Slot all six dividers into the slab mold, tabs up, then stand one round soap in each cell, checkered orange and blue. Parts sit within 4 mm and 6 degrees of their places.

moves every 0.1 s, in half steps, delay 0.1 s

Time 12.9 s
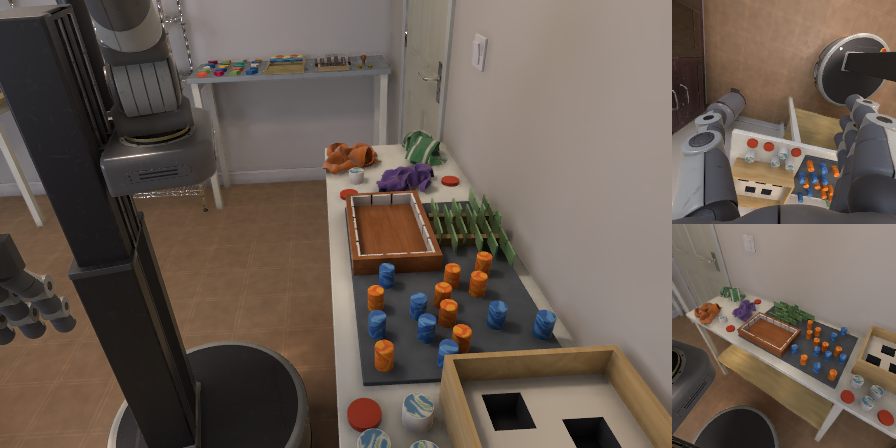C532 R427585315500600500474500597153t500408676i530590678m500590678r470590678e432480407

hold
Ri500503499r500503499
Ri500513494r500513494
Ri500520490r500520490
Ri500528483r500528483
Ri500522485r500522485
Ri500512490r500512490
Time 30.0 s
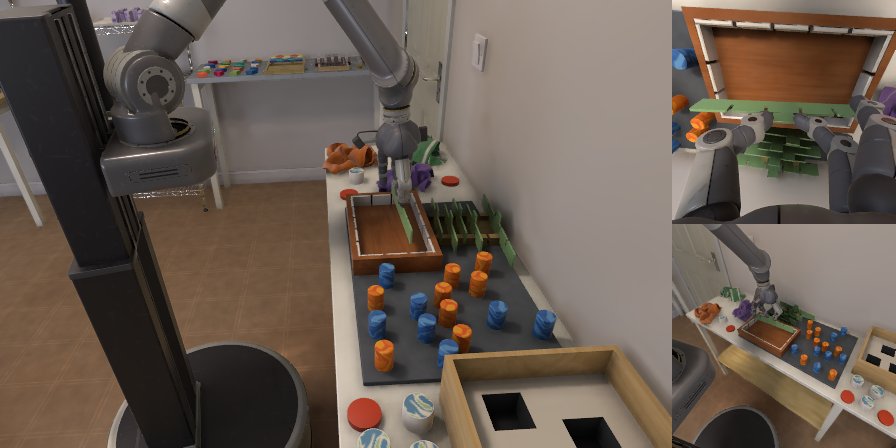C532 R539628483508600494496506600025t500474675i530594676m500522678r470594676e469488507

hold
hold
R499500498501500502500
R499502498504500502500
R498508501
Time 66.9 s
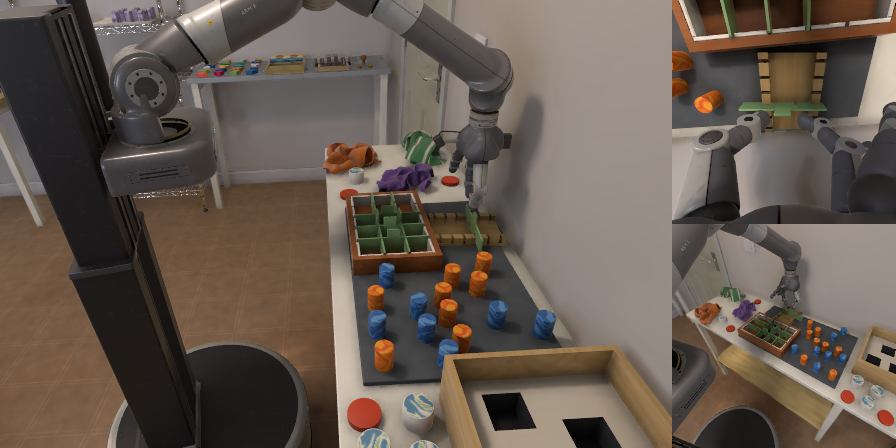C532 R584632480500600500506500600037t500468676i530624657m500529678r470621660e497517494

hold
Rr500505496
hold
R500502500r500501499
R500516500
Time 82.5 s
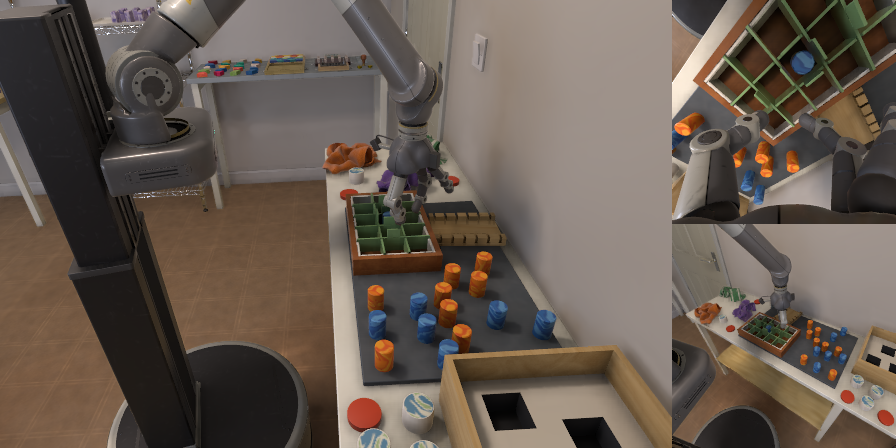C532 R545631461500600500567500574041t500467676i530624657m500531678r470624657e483496497

R548498410499498498500
R548500410499496498500
R549500407
R549500407500498500500e536538441
R548500410500496500500e535542442
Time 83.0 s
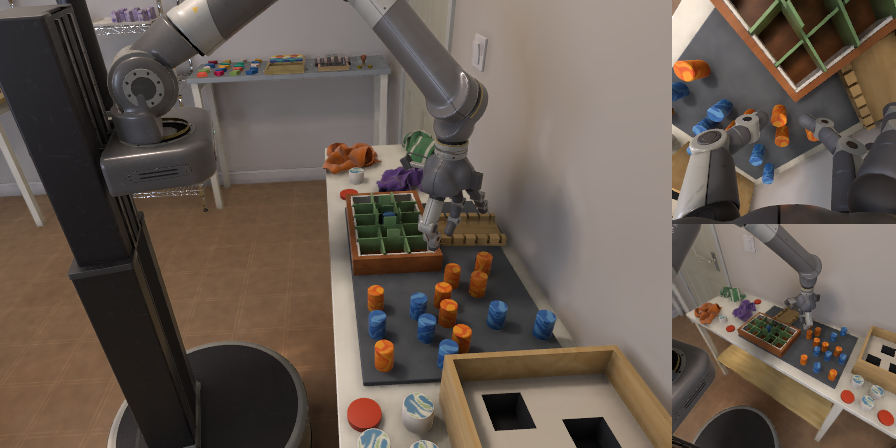C532 R558631436500600500565500576041t500467676i530624657m500531678r470624657e495505482

R550500412e531542438
R548500410500498497500e529544434
R548506410500496497500
R545512415
R532524439
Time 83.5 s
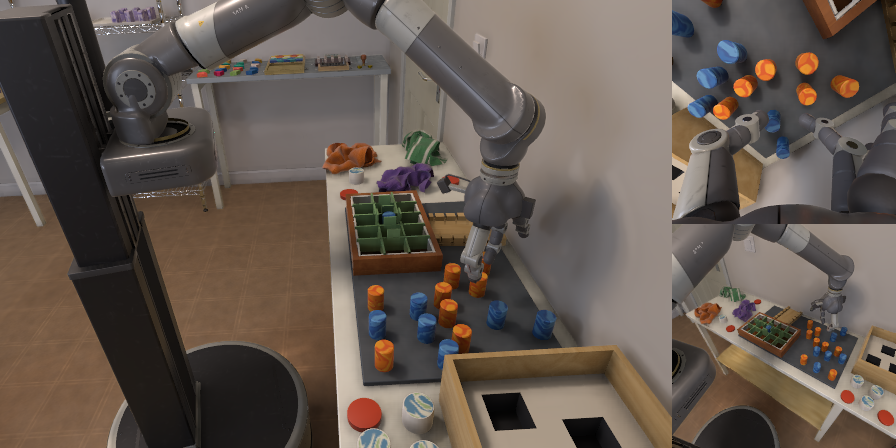C532 R572632411500600500562500578041t500467676i530624657m500531678r470624657e503520462

R518532464
R509522486
R503508498
hold
hold
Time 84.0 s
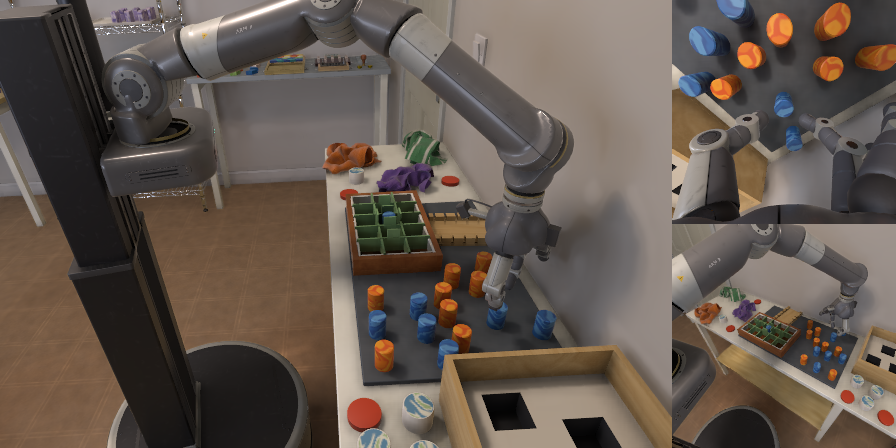C532 R576637404500600500562500578041t500467676i530624657m500531678r470624657e505525458

hold
hold
R499520498
R499540498
R500540500
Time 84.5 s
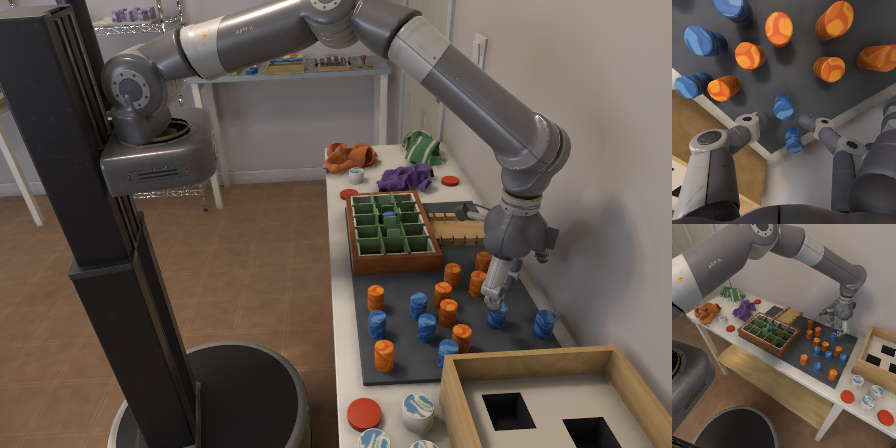C532 R576641404500600500562500578041t500467676i530624657m500531678r470624657e505528457

R501528502t500504500m500496500
R498516501t500510500m500495500
Rt500505500m500495500
R500502500t500505500m500495500
Rt500504500m500495500
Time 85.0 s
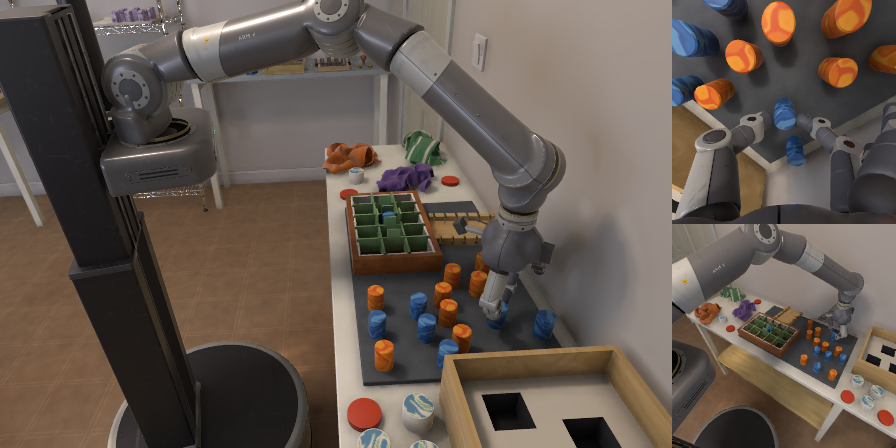C532 R576646404500600500562500578030t500473676i530624657m500526679r470624657e506530456

Rt500502500i500500501m500497499
Rt500505498i500497503m500493497r500496504
R500498500t500507497i500493506m500489496r500493506
R500482500i500493506m500489496r500493506
R500460500t500508498i500492506m500488497r500492506
R498436501t500507498i500492506r500492506e491466514
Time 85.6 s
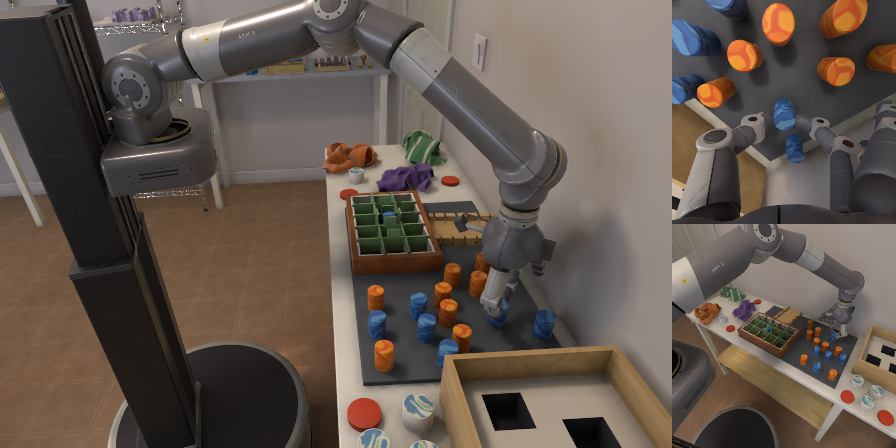C532 R576641404501600500562499578028t500474675i530617663m500525678r470617663e505527457

R496420505500502500500i500492506r500492506
R482422523500510500500i500492505r500492505
R465436543498518501500i500492505r500492505
R449464562500520503500i500492505r500492505
R443488574501522502500i500492505r500492505e472448570
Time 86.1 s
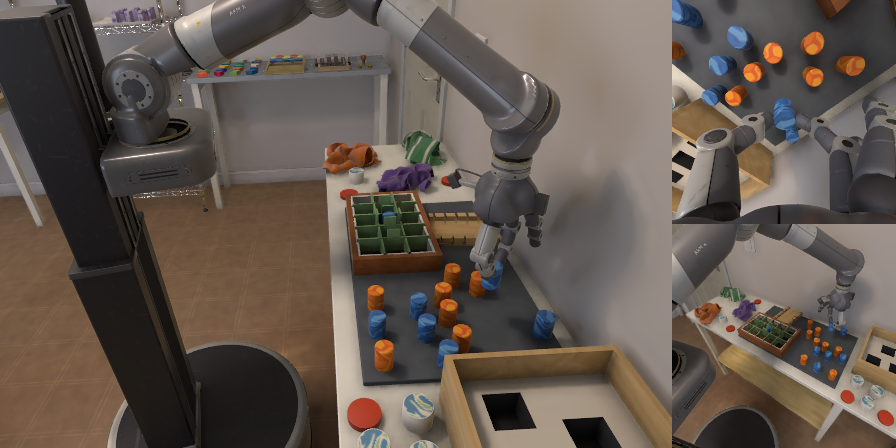C532 R569624413501600500570499571027t500474675i530605671m500525678r470605671e499511468

R438500575501522502500i500492504r500493504e471456573
R438502578500522503500
R439500576500522503500
R439500576501522502500i500496501
R438500575501522502500e459468562
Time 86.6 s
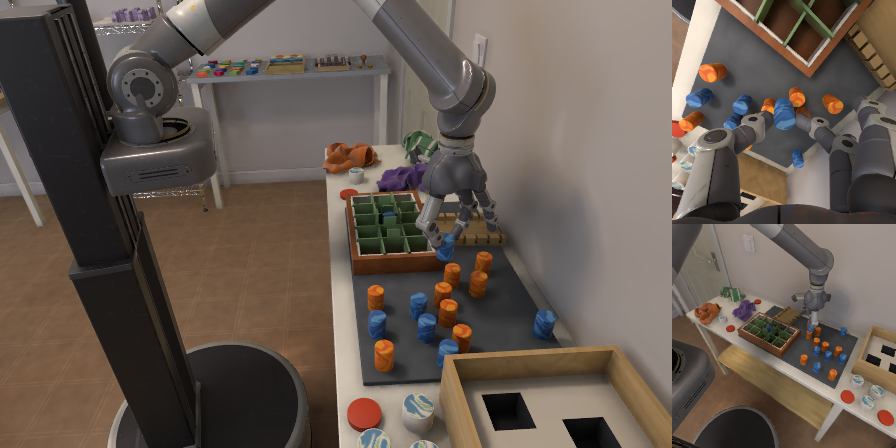C532 R552624434501600500584499554027t500474675i530597675m500525678r470599675e489498487

R438500575501522502500
R441500575498520501500
R443502571500518503500
R456508555501512502500
R470514537501506502500e483498527
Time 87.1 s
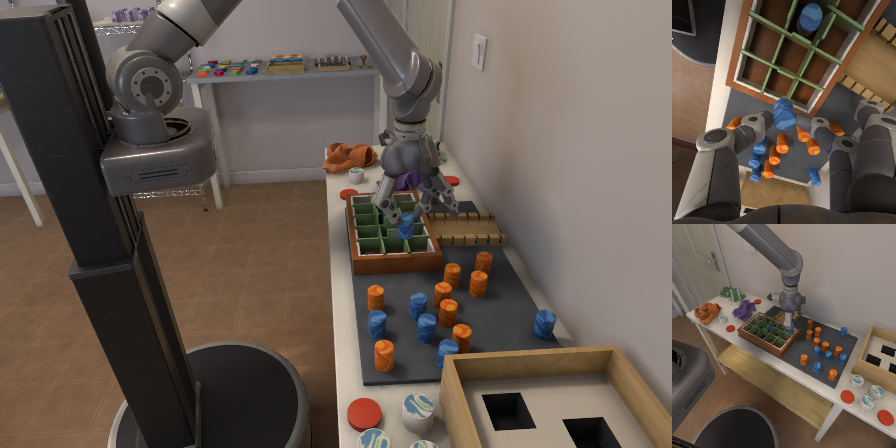C532 R536625453501600500592499538027t500474675i530594676m500525678r470598675e477491501

R484512519
hold
hold
hold
hold
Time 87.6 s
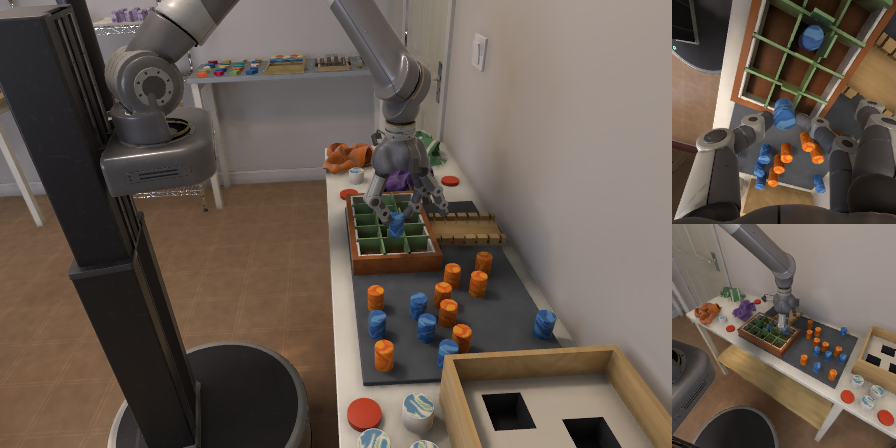C532 R534626455500600500593500537027t500474675i530594676m500525678r470598675e477492503

hold
R499530498
R497558500
R497558500
R500544500
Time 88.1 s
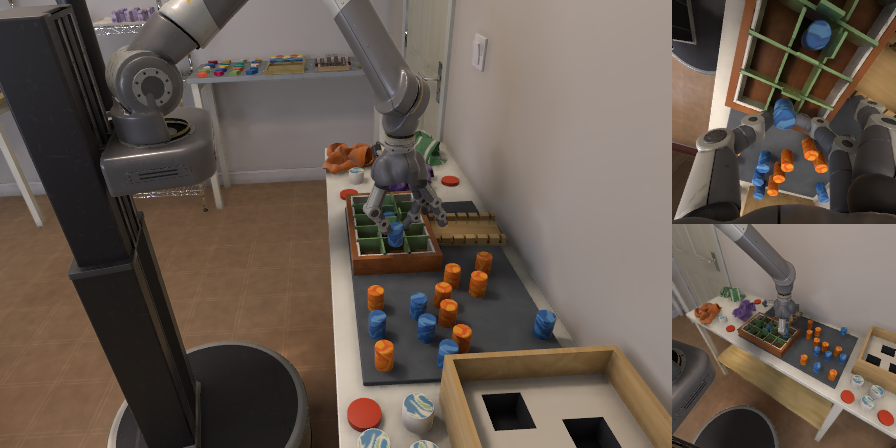C532 R534636455500600500593500537027t500474675i530594676m500525678r470598675e481497502

R499528498
R500516500t500505498m500491497r500499500
R500508500t500502499m500497499
R498504501t500499500m500501500r500501500
Rt500498500m500502500r500501500
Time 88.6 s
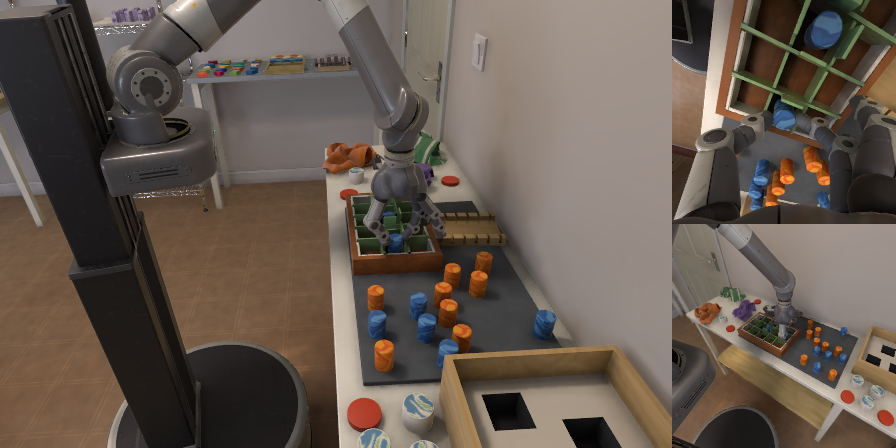C532 R534640455500600500593500537029t500474675i530594676m500526678r470598675e484499501

R500500500t500497500m500503500
hold
Rt500498500i500507497r500506497
Rt500498500i500515492r500514492
R500490500i500522488r500514491
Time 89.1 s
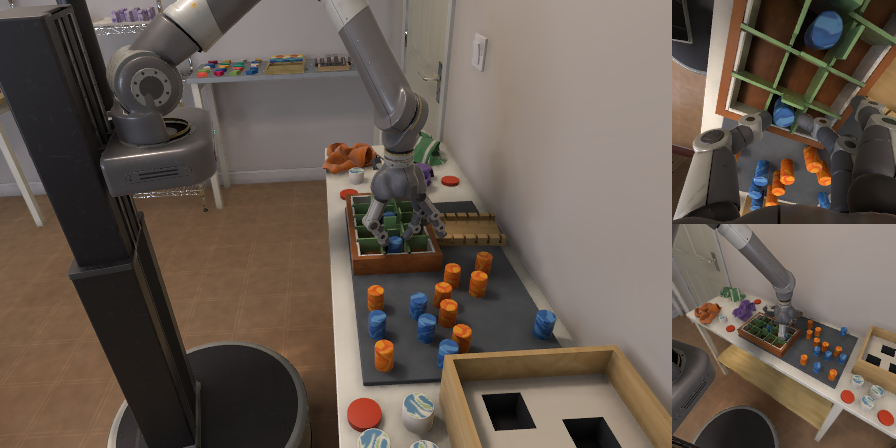C532 R534640455500600500593500537035t500470675i530600673m500529678r470605672e484499501

R500466500i500519488r500510493e481482509
R496452491t500497500i500515489m500503500r500512490e478474504
R489460471500498500500i500509492r500515488
R481478447500496500500i500506495m500502500
R475490424500492500500
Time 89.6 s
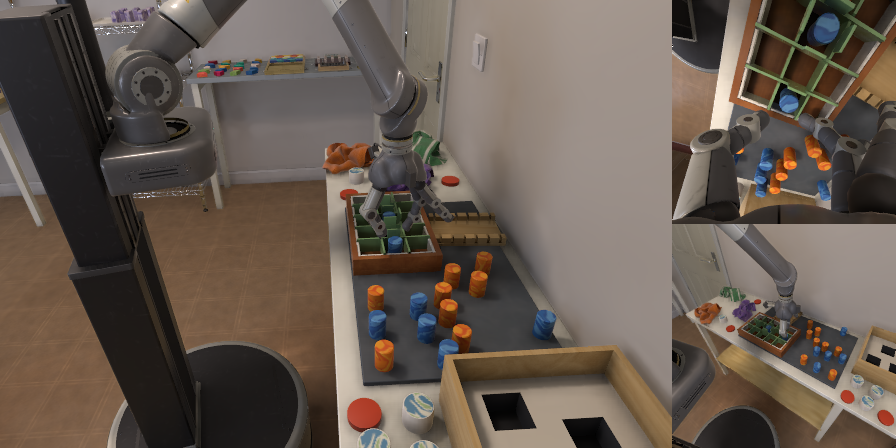C532 R531631449501600500592500539041t500468676i530623658m500531678r470621660e480493498

R470496411500488500500i500502499r500503497
R468498409500486500500e515492439
R467504410500486500500
R469510414498488501500
R474518427498490501500
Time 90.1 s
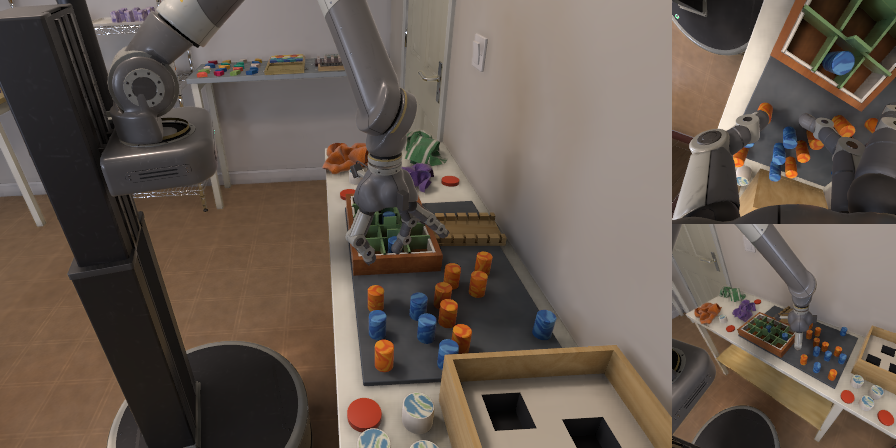C532 R523632425500600500587500550041t500467676i530625657m500531678r470624657e484491481

R483530450500494500500
R491530474500498500500
hold
hold
R500498500
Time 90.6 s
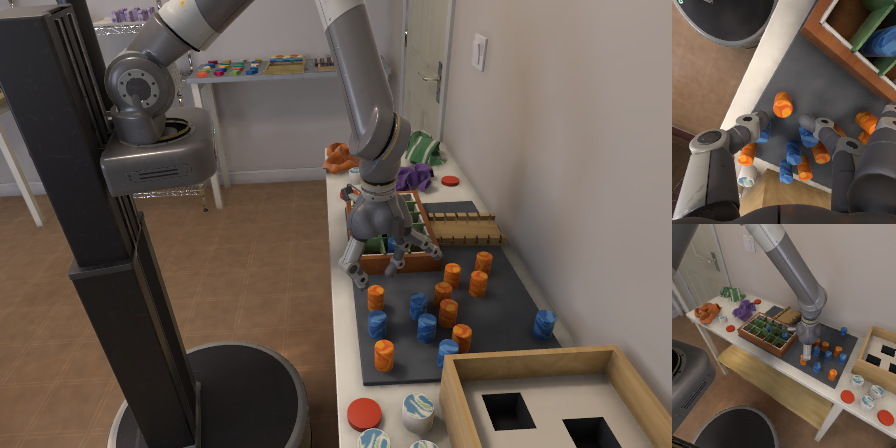C532 R520637418500600500585500553041t500467676i530625657m500531678r470624657e488493474

hold
R500510500
R498528501
R498538501e518526494
R500536500e516524495
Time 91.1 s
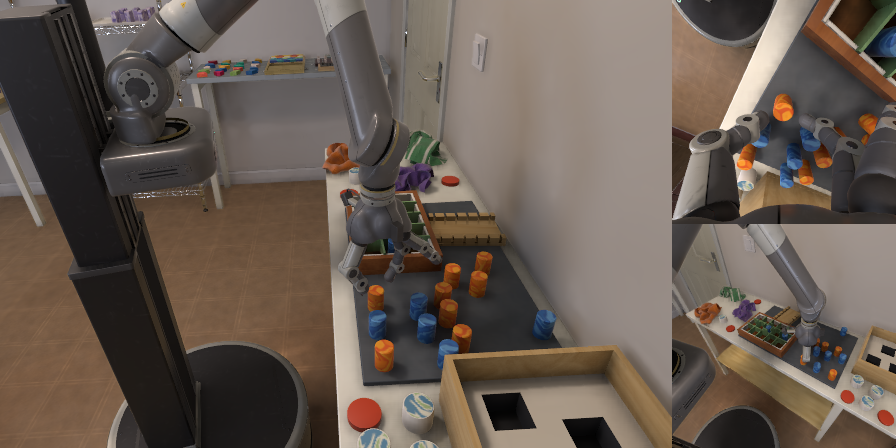C532 R520642418500600500585500552041t500467676i530625657m500531678r470624657e490497473

R500524500t500507500m500494500e511514495
R497510500t500509500
R500502500t500504500
Rt500504500m500494500
Rt500501500m500496499
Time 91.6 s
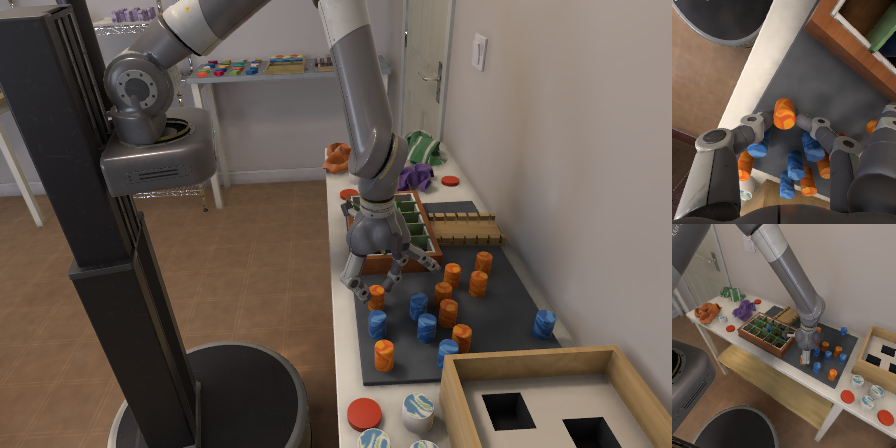C532 R520646417500600500585500552030t500473676i530625657m500526679r470624657e492499472

Rt500504499i500498502m500493498r500497503
Rt500507498i500494506m500489496r500493506
R500492500i500491508m500489496
R500474500t500509497i500492507m500488496r500492506
R498450501i500492506r500492506
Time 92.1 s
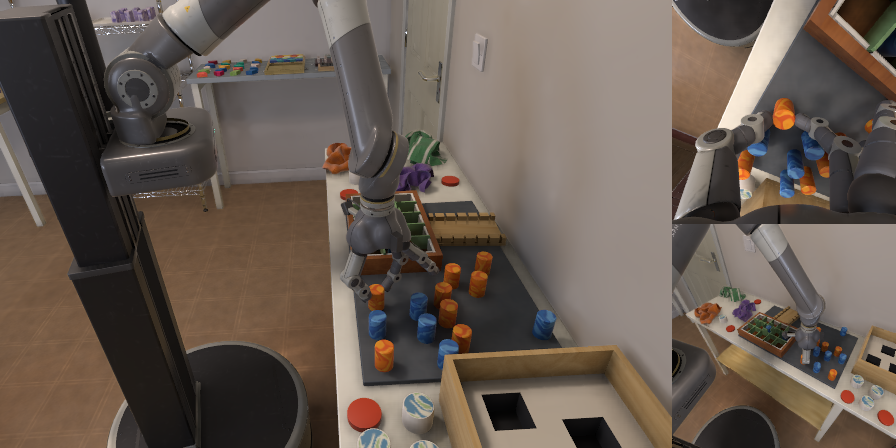C532 R520643417500600500585500553028t500473676i530617664m500524678r470617663e490497472

R498426501i500492506r500492506
R502420516500502500500t500508498i500494504r500492505e459456535
R507430544500506500500r500492505
R513452572498508501500r500492505
R514478591500508503500i500497502r500492505
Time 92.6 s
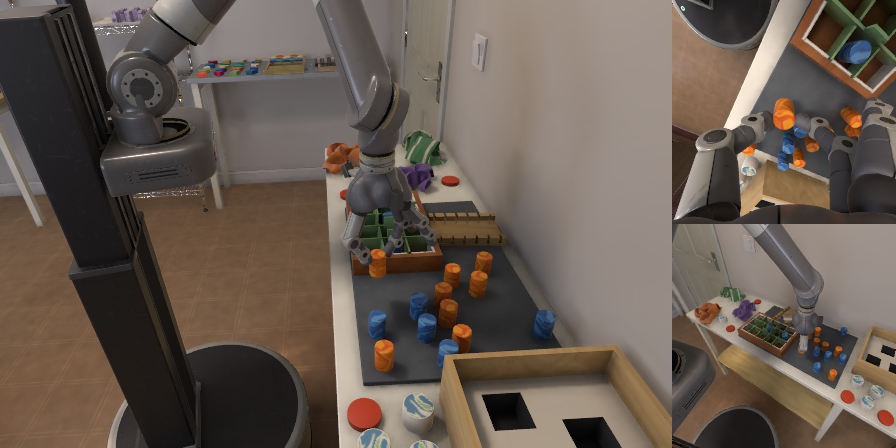C532 R522625426501600500587499549027t500474676i530608670m500524678r470605671e479486483

R514496597501510502500e478500565
R516500597500510500500e478504565
R516500600500510500500e477506564
R516500600501510502500e475508560
R516502597501508502500e474508556
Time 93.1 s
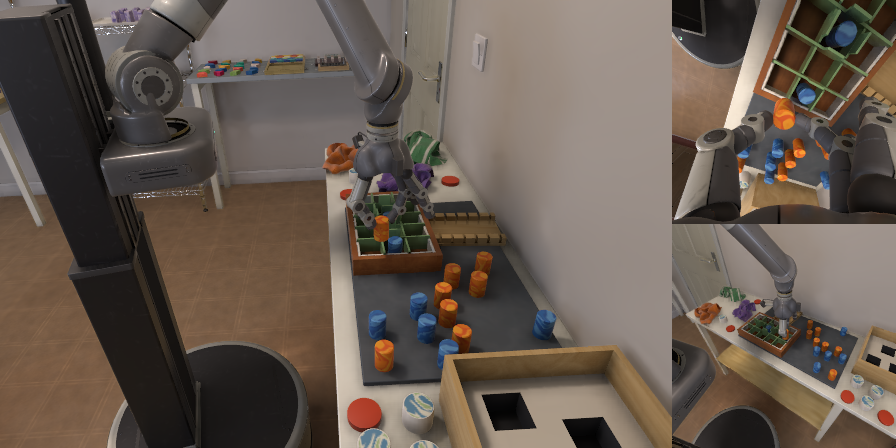C532 R526624454500600500591500541027t500474676i530605672m500524678r470600675e472487501

R516502597500508500500e474510556
R516500600502510499500e473510554
R516500600502510499500e472514553
R516500597502508499500e473516552
R517500594500508500500
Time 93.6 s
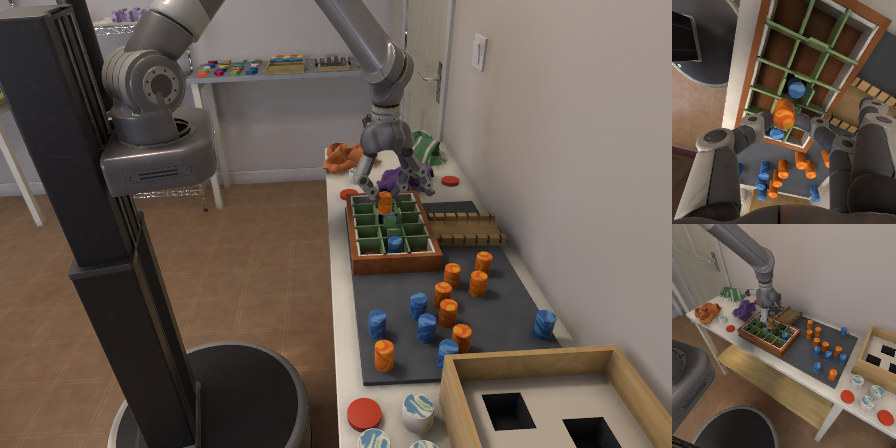C532 R530624481501600500595500532027t500474676i530605672m500524678r470600675e464490517

R514504584501506502500
R510510565503504500500
R507512540502502499500
hold
hold
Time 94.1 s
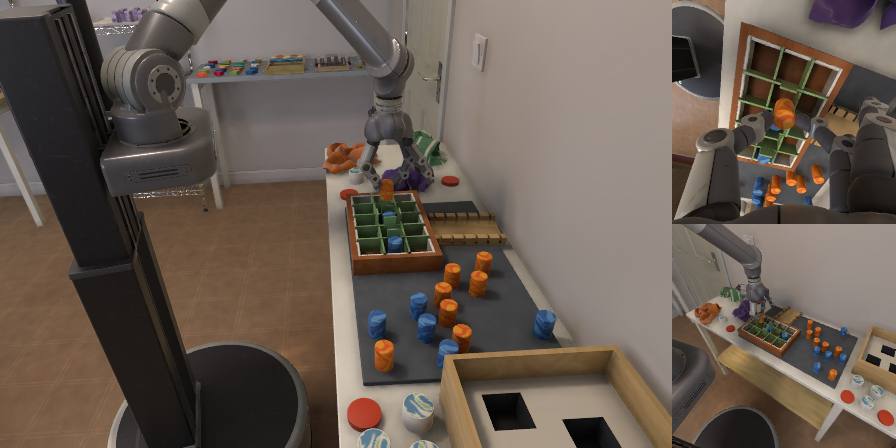C532 R533626496500600500596500529027t500474676i530605672m500524678r470600675e461494524

R502498499
R500500500
R500514500
R497542500
R497558500
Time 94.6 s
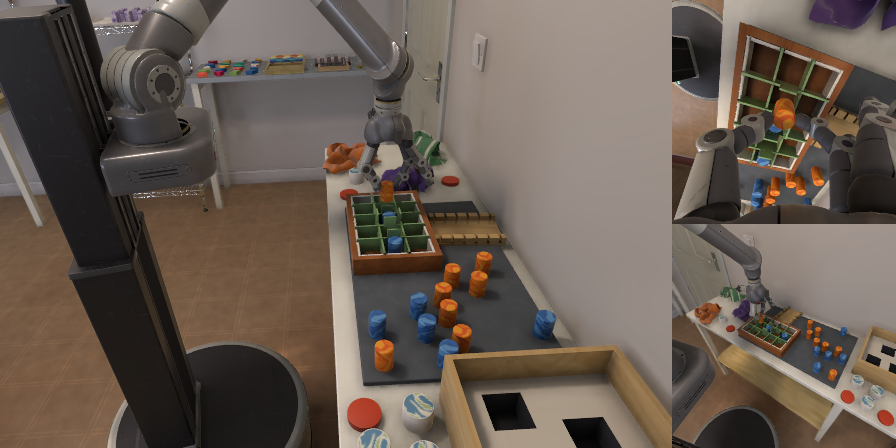C532 R532630496500600500596500529027t500474676i530605672m500524678r470600675e463496524

R499552498e521532509
R499536498
R499522498
R500512500t500505499m500494499
R500508500t500501500m500499500
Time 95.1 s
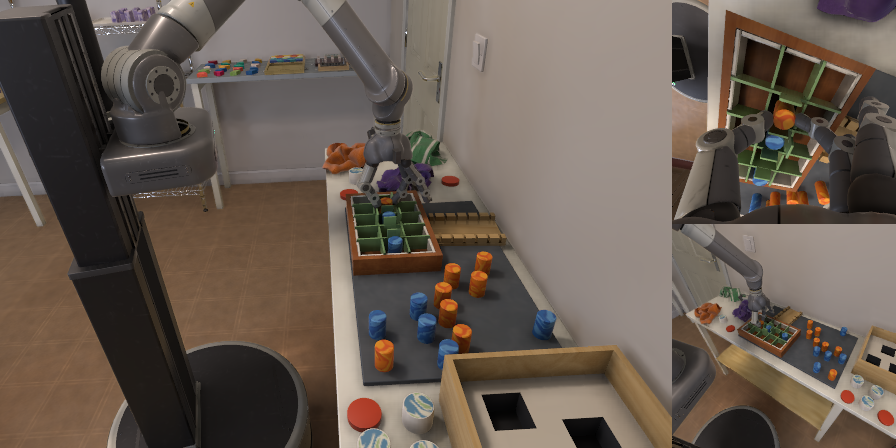C532 R532640496500600500596500529028t500474676i530605672m500524678r470600675e468502526

Rt500499500m500501500
Rt500497500m500502500
Rt500497500m500502500
hold
Rt500498500i500506496r500507496
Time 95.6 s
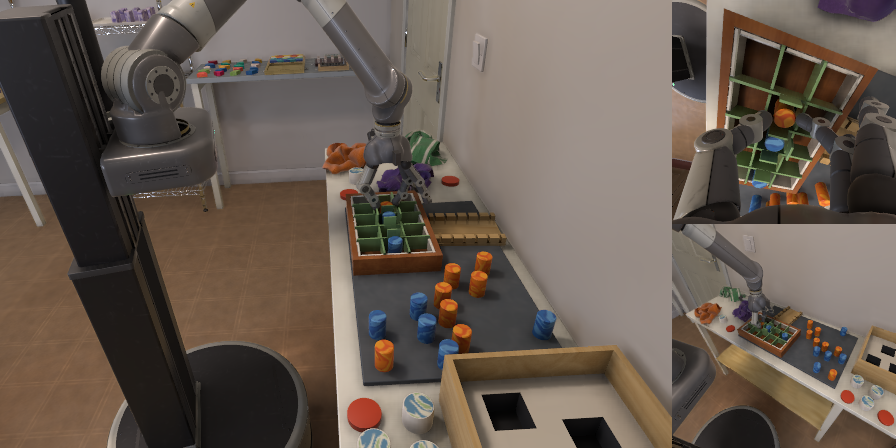C532 R532640496500600500596500529034t500471676i530605672m500527679r470600675e468502526

R500498500i500510493r500514491
R500478500i500514490m500501500r500519487
R500456497t500498500i500513490m500503500r500517488
R505454476t500497500r500512491
R512468452500504500500i500506494r500507494
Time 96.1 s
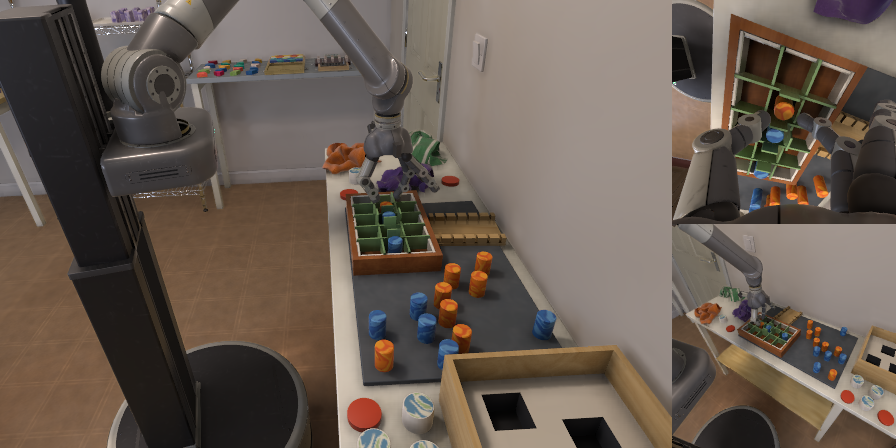C532 R533633494501600500596499529038t500469676i530621661m500530679r470621660e465497524

R522484425500510500500e527500473
R526494407500516500500i500503497e544512468
R527500398500520500500i500503497r500503497
R529500397500522500500i500503497r500504496
R526500397500522500500i500503497
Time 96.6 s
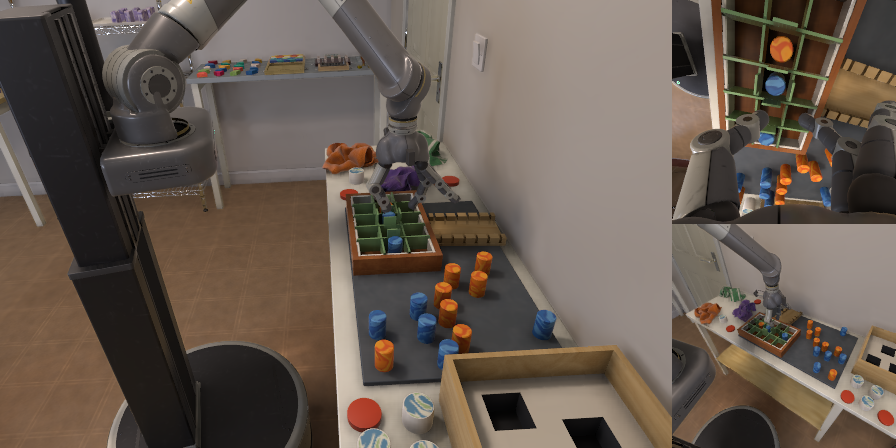C532 R540631469501600500599499514041t500467676i530619662m500531679r470622660e477499513

R527500398500522500500i500503497e547524456
R527500398500522500500i500506494r500505496
R527500398500522500500
R529498397499522498500r500503497
R527500398499522498500e543532447
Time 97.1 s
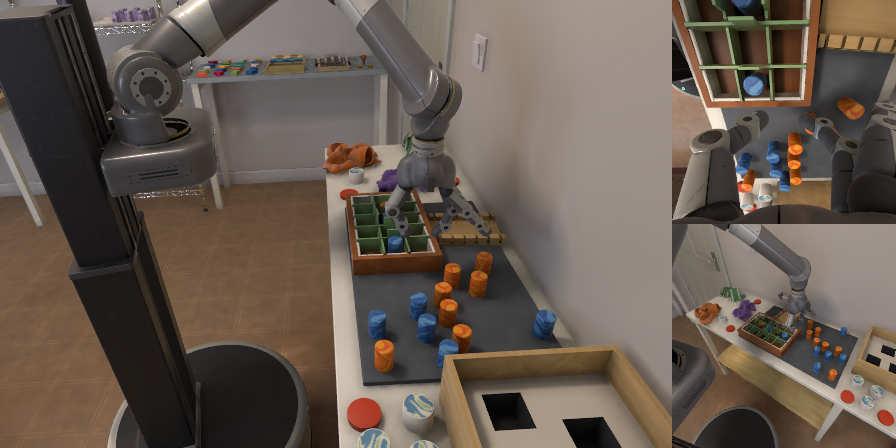C532 R548631441500600500600500492041t500467676i530619662m500531679r470625656e490506498

R527504401500522500500e542536445
R525512405500518500500i500506495e539538442
R519524427499512498500
R511534455499508498500i500503497
R504524482i500502498
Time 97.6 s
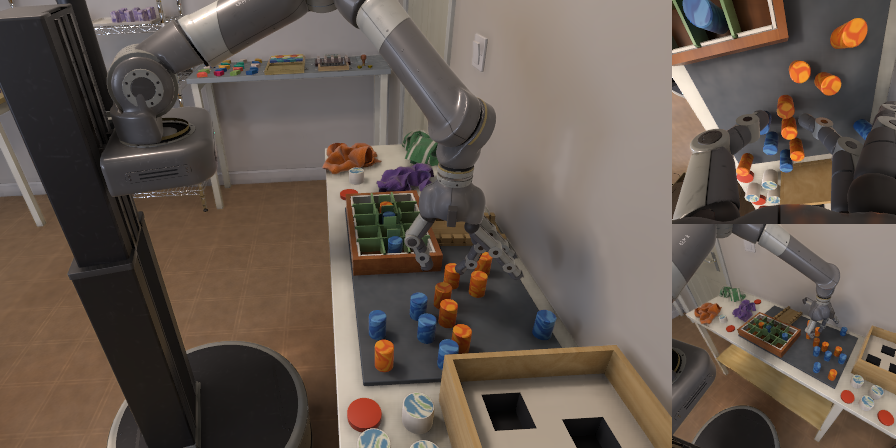C532 R553636419500600500597500477041t500467676i530623658m500531679r470625656e500516484

R502508496
Ri500502498
hold
R501502502
R501518502
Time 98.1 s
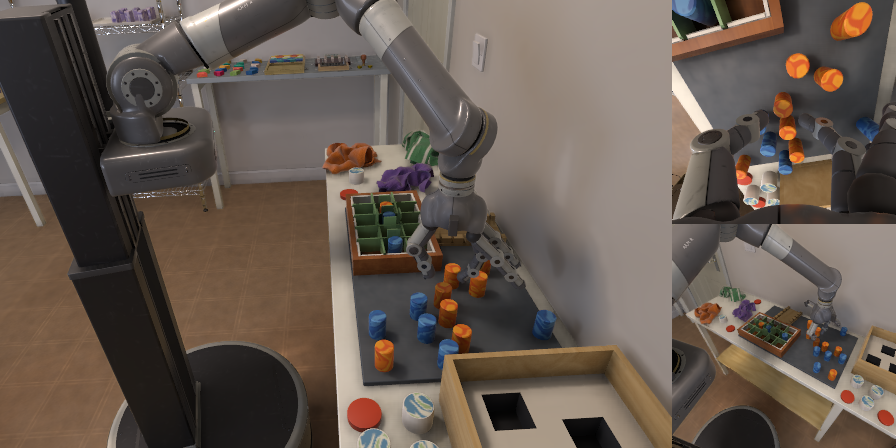C532 R554637418500600500597500477041t500467676i530625657m500531679r470625656e500517484

R498536501
R498538501
R501530502t500504500m500495500
R500516500t500505500m500494500
R500506500t500505500m500494500
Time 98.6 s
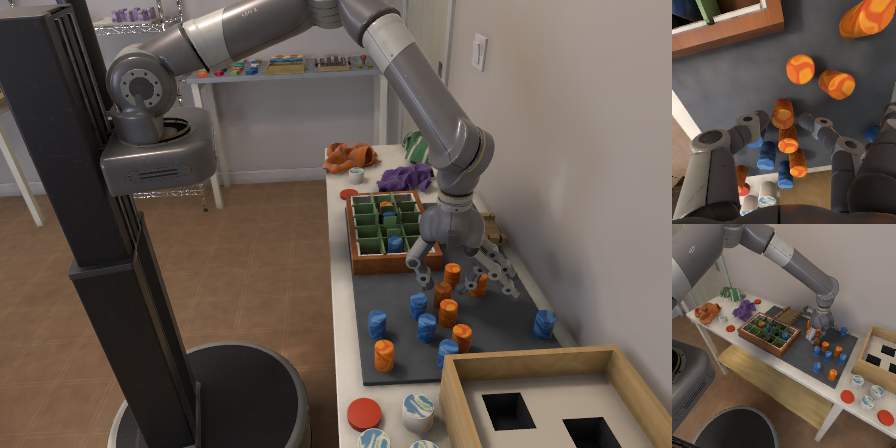C532 R554645418500600500597500477035t500469676i530625657m500527679r470625656e502522483

Rt500505500m500494500
Rt500505500
Rt500502499m500496498r500499501
Rt500504499i500496503m500492497r500496504
R500498500t500507497i500493506m500487495r500493506
R500484500i500493506r500493506
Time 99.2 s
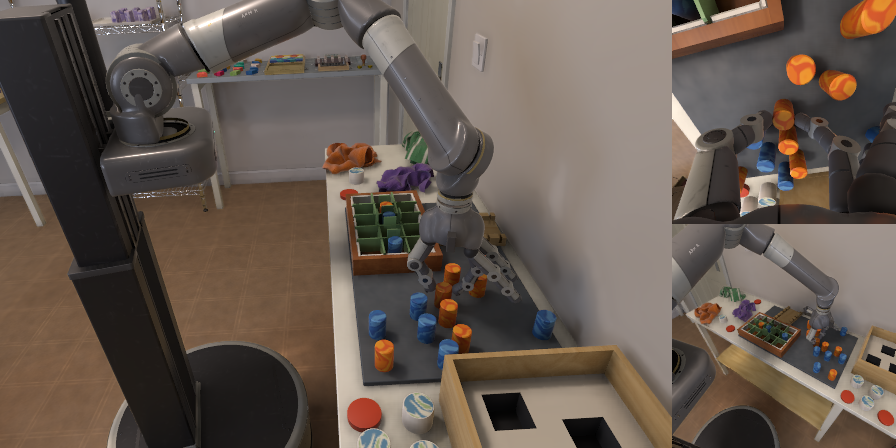C532 R554645418500600500597500477028t500472676i530623658m500524678r470623658e502522483

R500464500t500508497i500492506r500492506
R500440500500498500500i500492506m500488496r500492506e484468509
R497424502500496500500i500492506r500492506e479458513
R489422525500488500500i500492505r500492505e469446522
R481434549500480500500i500492505r500492505
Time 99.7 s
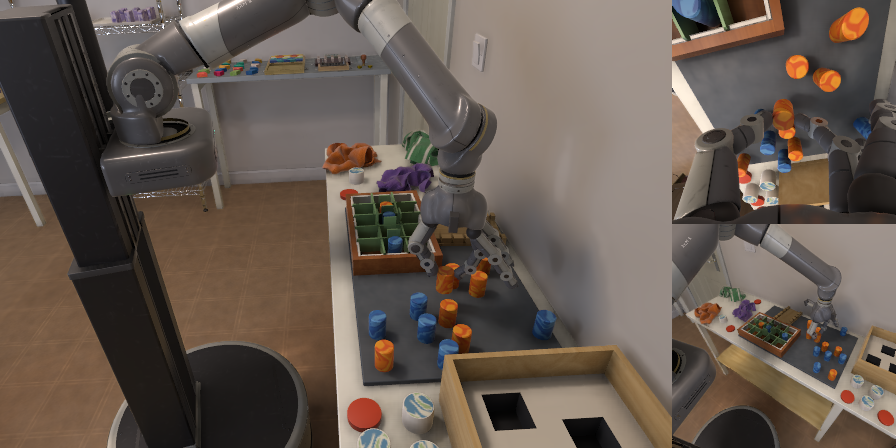C532 R553631419501600500598499480027t500473675i530611667m500523678r470611668e497511486

R472462570501476502500i500492505r500492505
R467486584500474503500i500492505r500492505
R466500589500474503500i500492504e460468554
R464502590501474502500e459472552
R464500590500474500500
